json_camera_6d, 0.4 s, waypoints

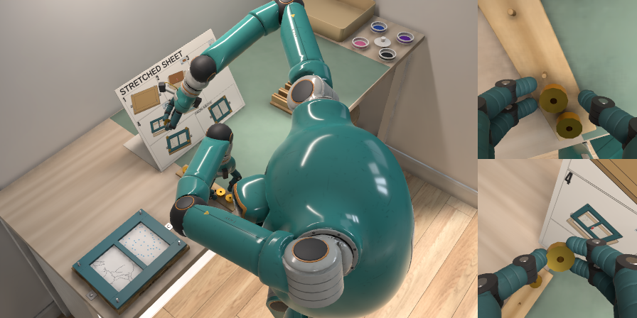R -212 -110 1462, -49 58 65, 2 -74 67, 17, tips 0 -17 145, 12 16 147, -12 18 145. L -53 96 1478, 0 67 74, 92 -29 26, 39, tips 0 29 145, 12 -28 147, -12 -28 146. Base. Camera 1990, -2 -67 -74
{"right": {"position": [-0.212, -0.110, 1.462], "rotation": [-0.871, -0.343, -0.352, 0.022, -0.742, 0.670], "gripper": 0.017, "thumb": [0.000, -0.017, 0.145], "index": [0.012, 0.016, 0.147], "middle": [-0.012, 0.018, 0.145]}, "left": {"position": [-0.053, 0.096, 1.478], "rotation": [-0.389, -0.681, 0.620, 0.921, -0.286, 0.264], "gripper": 0.039, "thumb": [0.000, 0.029, 0.145], "index": [0.012, -0.028, 0.147], "middle": [-0.012, -0.028, 0.146]}, "base": [0.000, 0.000, 0.000]}

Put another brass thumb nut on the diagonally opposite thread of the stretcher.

{"right": {"position": [-0.211, -0.110, 1.462], "rotation": [-0.871, -0.343, -0.352, 0.022, -0.742, 0.670], "gripper": 0.003, "thumb": [0.000, -0.002, 0.140], "index": [0.012, 0.000, 0.141], "middle": [-0.012, 0.009, 0.142]}, "left": {"position": [-0.053, 0.097, 1.478], "rotation": [-0.389, -0.681, 0.620, 0.921, -0.286, 0.265], "gripper": 0.026, "thumb": [0.000, 0.021, 0.145], "index": [0.012, -0.020, 0.147], "middle": [-0.012, -0.020, 0.146]}, "base": [0.000, 0.000, 0.000]}
